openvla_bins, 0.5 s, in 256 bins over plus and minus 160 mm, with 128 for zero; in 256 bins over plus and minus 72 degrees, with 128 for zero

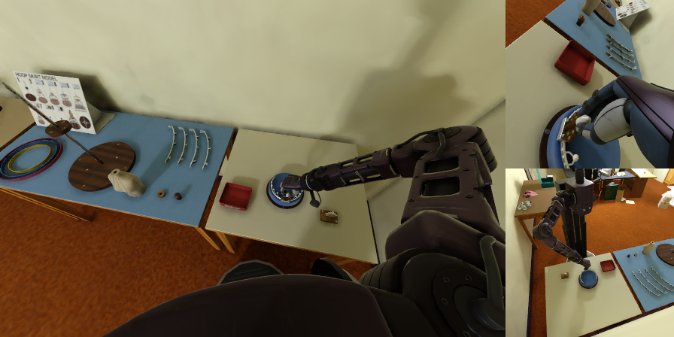R 141 103 703, 0 56 83, -91 -35 24, 7, tips 14 28 104, 21 47 105, 6 48 105, -9 35 47, -18 35 43. Base. Head -10 56. Camera 754, 0 -56 -83

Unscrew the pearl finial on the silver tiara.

128 128 128 128 71 44 0 127 128 128 128 128 128 128 129 128 128 128 128 128 128 128 128 128 128 128 128
